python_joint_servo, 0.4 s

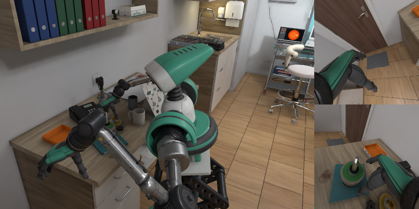R joints 102 83 -95 124 -94 46 -151, 475 -219 146, -9 28 -95, 95 30 0, 96, tips 15 -12 123, 23 102 126, 6 107 125, -10 40 66, -22 39 60. L joints -48 75 105 113 95 -98 8, 354 480 373, 0 0 -100, -100 0 0, 96, tips 15 12 123, 21 -106 124, 4 -106 125, -13 -107 122, -28 -104 102. Torso joints 189. Base. Camera 12 1020 914, 12 -88 -46, -99 -15 3
right.servo_j([1.782, 1.457, -1.666, 2.158, -1.634, 0.798, -2.633])
right.gripper.move(0.096)
right.move_thumb(0.015, -0.012, 0.123)
right.move_index(0.023, 0.102, 0.126)
right.move_middle(0.006, 0.107, 0.125)
right.move_ring(-0.010, 0.040, 0.066)
right.move_little(-0.022, 0.039, 0.060)
left.servo_j([-0.839, 1.305, 1.840, 1.965, 1.662, -1.712, 0.138])
left.gripper.move(0.096)
left.move_thumb(0.015, 0.012, 0.123)
left.move_index(0.021, -0.106, 0.124)
left.move_middle(0.004, -0.106, 0.125)
left.move_ring(-0.013, -0.107, 0.122)
left.move_little(-0.028, -0.104, 0.102)
torso.move(0.189)
base.move(0.000, 0.000, 0.000)

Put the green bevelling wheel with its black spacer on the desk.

right.servo_j([1.836, 1.395, -1.770, 2.200, -1.660, 0.726, -2.559])
right.move_index(0.024, 0.105, 0.125)
right.move_middle(0.006, 0.106, 0.125)
right.move_little(-0.021, 0.039, 0.059)
left.servo_j([-0.838, 1.306, 1.841, 1.965, 1.662, -1.713, 0.139])
